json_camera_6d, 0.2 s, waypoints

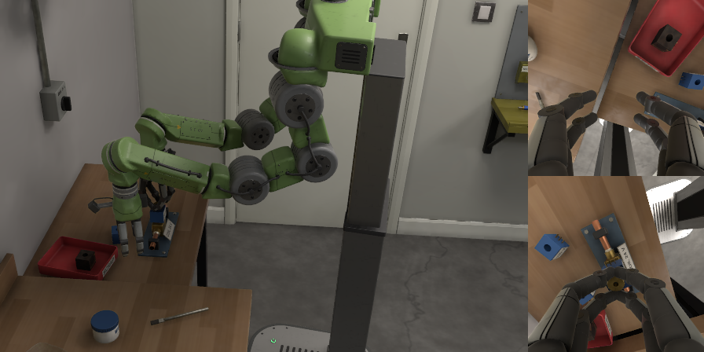R -306 77 1838, -4 85 53, 90 26 -34, 0, tips 19 -7 146, 18 4 146, -18 3 146, -18 -4 145. L -338 166 1620, -4 85 53, -29 -52 80, 56, tips 18 36 146, 18 -36 147, -18 -36 146, -18 36 146. Base. Camera 1164, 4 -85 -53
{"right": {"position": [-0.306, 0.077, 1.838], "rotation": [0.426, -0.466, 0.776, 0.904, 0.258, -0.342], "gripper": 0.000, "thumb": [0.019, -0.007, 0.146], "index": [0.018, 0.004, 0.146], "middle": [-0.018, 0.003, 0.146], "ring": [-0.018, -0.004, 0.145]}, "left": {"position": [-0.338, 0.166, 1.620], "rotation": [-0.955, 0.126, -0.267, -0.293, -0.518, 0.803], "gripper": 0.056, "thumb": [0.018, 0.036, 0.146], "index": [0.018, -0.036, 0.147], "middle": [-0.018, -0.036, 0.146], "ring": [-0.018, 0.036, 0.146]}, "base": [0.000, 0.000, 0.000]}

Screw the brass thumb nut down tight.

{"right": {"position": [-0.305, 0.077, 1.837], "rotation": [0.800, -0.294, 0.523, 0.599, 0.446, -0.665], "gripper": 0.000, "thumb": [0.019, 0.001, 0.142], "index": [0.018, -0.009, 0.140], "middle": [-0.018, -0.007, 0.140], "ring": [-0.018, 0.005, 0.140]}, "left": {"position": [-0.338, 0.167, 1.620], "rotation": [-0.956, 0.130, -0.264, -0.292, -0.520, 0.803], "gripper": 0.055, "thumb": [0.018, 0.037, 0.146], "index": [0.018, -0.035, 0.146], "middle": [-0.018, -0.036, 0.146], "ring": [-0.018, 0.037, 0.146]}, "base": [0.000, 0.000, -0.001]}
